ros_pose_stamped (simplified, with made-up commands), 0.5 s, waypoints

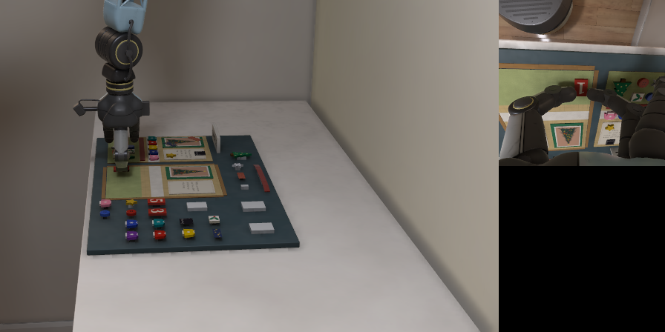R 462 274 879, 1 7 -100, 13 99 7, 16, tips 0 -21 158, 30 125 157, 0 18 160, -30 125 157. Camera 249 -1532 1542, 26 90 -34, 96 -27 3
pose: {position: {x: 0.4622, y: 0.2744, z: 0.8793}, orientation: {x: 0.064, y: 0.997, z: 0.037, w: 0.002}}
gripper: {position: 0.0165}
thumb: {thumb_x: 0.0000, thumb_y: -0.0213, thumb_z: 0.1580}
index: {index_x: 0.0303, index_y: 0.1248, index_z: 0.1567}
middle: {middle_x: 0.0000, middle_y: 0.0185, middle_z: 0.1602}
ring: {ring_x: -0.0303, ring_y: 0.1251, ring_z: 0.1566}

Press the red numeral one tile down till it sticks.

pose: {position: {x: 0.4616, y: 0.2737, z: 0.8774}, orientation: {x: 0.064, y: 0.997, z: 0.039, w: 0.001}}
gripper: {position: 0.0018}
thumb: {thumb_x: 0.0000, thumb_y: -0.0157, thumb_z: 0.1582}
index: {index_x: 0.0303, index_y: 0.1255, index_z: 0.1567}
middle: {middle_x: 0.0000, middle_y: 0.0092, middle_z: 0.1602}
ring: {ring_x: -0.0303, ring_y: 0.1249, ring_z: 0.1572}
